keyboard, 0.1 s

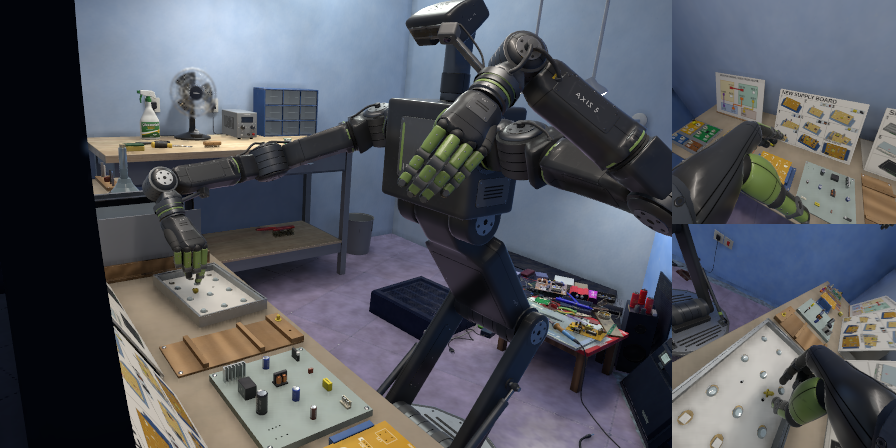R -301 457 1067, 0 100 -1, 73 -1 -68, 10, tips 15 29 124, 15 64 126, 7 44 74, -10 40 66, -21 39 60. L 114 126 684, -53 84 15, 25 -1 97, 96, tips 15 12 123, 21 -106 124, 4 -106 125, -13 -107 122, -28 -104 102. Base. Camera 513, 1 29 96, 100 -5 0

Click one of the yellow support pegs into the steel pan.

R> f2 x1
